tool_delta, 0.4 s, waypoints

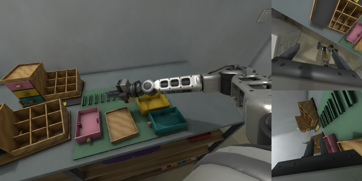R -133 378 407, -93 33 18, 33 94 -6, 19. L -474 183 61, 0 100 0, 87 0 49, 110. Base. Head -30 41. Camera 1342, 0 66 75, 100 0 0

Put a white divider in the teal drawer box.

R613547413451485490500 B500500500
